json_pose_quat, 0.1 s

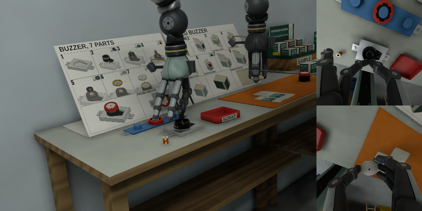R 351 -364 97, 2 -3 -100, 26 -96 3, 39, tips 0 -29 145, 23 25 147, 0 28 147, -23 25 146. L 441 -8 71, -1 0 -100, 0 -100 0, 0, tips 0 8 144, 23 -89 140, 0 -6 146, -23 -89 140. Base. Camera -58 764 318, 58 -78 -25, -81 -58 -9
{"right": {"position": [0.351, -0.364, 0.097], "rotation": [0.015, 0.991, 0.132, 0.008], "gripper": 0.039, "thumb": [0.000, -0.029, 0.145], "index": [0.023, 0.025, 0.147], "middle": [0.000, 0.028, 0.147], "ring": [-0.023, 0.025, 0.146]}, "left": {"position": [0.441, -0.008, 0.071], "rotation": [0.001, 1.000, -0.002, -0.006], "gripper": 0.000, "thumb": [0.000, 0.008, 0.144], "index": [0.023, -0.089, 0.140], "middle": [0.000, -0.006, 0.146], "ring": [-0.023, -0.089, 0.140]}, "base": [0.000, 0.000, 0.000]}

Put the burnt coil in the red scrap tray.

{"right": {"position": [0.350, -0.364, 0.097], "gripper": 0.024, "thumb": [0.000, -0.027, 0.145], "index": [0.023, 0.025, 0.146], "middle": [0.000, 0.024, 0.146]}, "left": {"position": [0.440, -0.009, 0.074], "rotation": [0.001, 1.000, -0.002, -0.005], "thumb": [0.000, -0.004, 0.138], "index": [0.023, -0.085, 0.142], "middle": [0.000, 0.012, 0.136], "ring": [-0.023, -0.085, 0.142]}}
